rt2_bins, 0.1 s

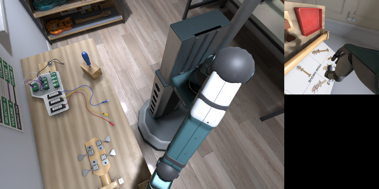R 410 -534 1011, -9 -85 -51, 100 -8 -5, 10, tips 17 29 107, 17 65 108, 6 43 74. Base. Camera 281 -453 1712, -37 21 -90, 43 90 3

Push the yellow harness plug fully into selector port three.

0 128 128 129 128 128 128 229 128 128 128 128 128 128 128 128 128 128 128 117
